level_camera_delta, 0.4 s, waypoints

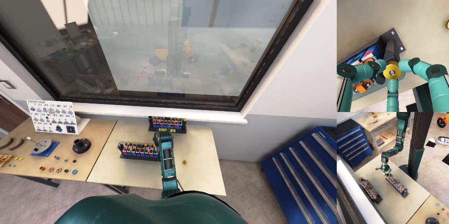R -48 726 362, 0 100 0, 42 0 -91, 22, tips 0 -20 151, 16 9 151, -17 10 151. Base. Head 34 46. Camera 1730, 0 72 70, 100 0 0

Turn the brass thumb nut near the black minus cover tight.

R499498501500500500504t500498500i502502500m498502500 B500500500
